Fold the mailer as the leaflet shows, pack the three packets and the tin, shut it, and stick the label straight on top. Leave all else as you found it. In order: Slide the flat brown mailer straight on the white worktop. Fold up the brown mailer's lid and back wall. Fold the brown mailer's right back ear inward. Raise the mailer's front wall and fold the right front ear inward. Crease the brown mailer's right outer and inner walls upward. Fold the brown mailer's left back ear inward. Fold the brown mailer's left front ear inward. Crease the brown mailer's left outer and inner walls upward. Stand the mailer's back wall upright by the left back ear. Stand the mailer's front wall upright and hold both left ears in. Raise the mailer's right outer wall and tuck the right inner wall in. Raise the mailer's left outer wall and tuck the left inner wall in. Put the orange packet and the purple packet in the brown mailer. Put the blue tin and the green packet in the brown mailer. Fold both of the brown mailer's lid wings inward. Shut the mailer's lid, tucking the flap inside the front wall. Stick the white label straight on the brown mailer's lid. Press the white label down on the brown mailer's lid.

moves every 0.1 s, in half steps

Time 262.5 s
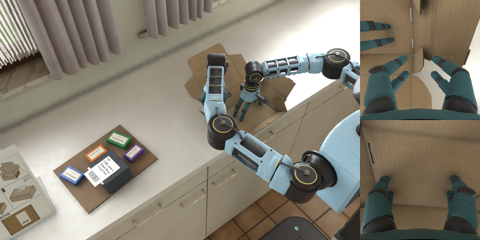C549 R565774498500600500427500432112t519433631i519566631m481566631r481433631e640707490 L525752484499600500419499441048t518532631i519468631m481468631r481532631e525703408

Rr500504501 L503566495
Rm500497501r500504501 L501542498
hold
hold
Rr500504502
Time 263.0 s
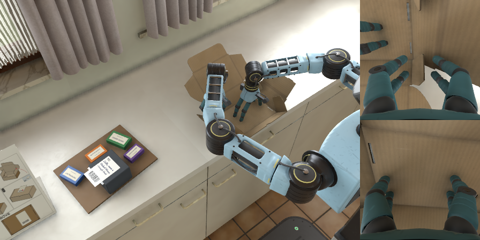C549 R565774498500600500427500432112t519433631i519567631m481567631r481433631e641707490 L525761483500600500419499441048t518532631i519468631m481468631r481532631e524707407

Rt501504502
Rr500505502
Rt501505502i500496502 Lm500511501r500490501
Rm500496501 Lm500517497r500484497
Lm500517496r500483496
Lm500517495r500483495
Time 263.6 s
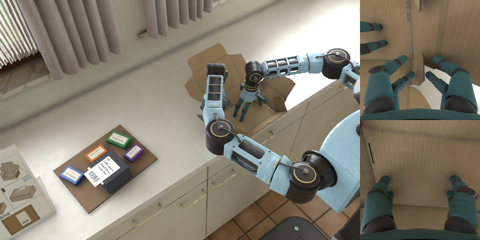C549 R565774498500600500427500432112t519434631i519567631m481566630r481434631e640707490 L525761483500600500419500441048t518532631i519468631m481483629r481517629e524707407

Lm500516494r500484494
Rm500496502 Lm500516493r500484493
Rr500505501 Lm500515492r500485492
Lm500515492r500485492
Ri500495502 Lm500515492r500485492
